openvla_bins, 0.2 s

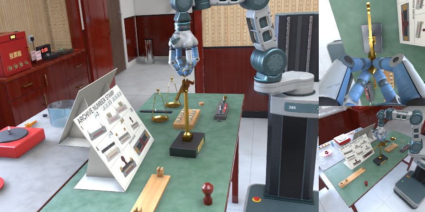R 99 -138 1347, 7 94 33, -34 -28 90, 11, tips 0 -14 156, 15 0 157, 0 16 157, -15 0 157. Base. Camera 1413, -7 -94 -33

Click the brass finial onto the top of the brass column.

128 129 129 128 128 128 1 128 128 128 128 128 128 128 128 128 128 128 128 128 128 128
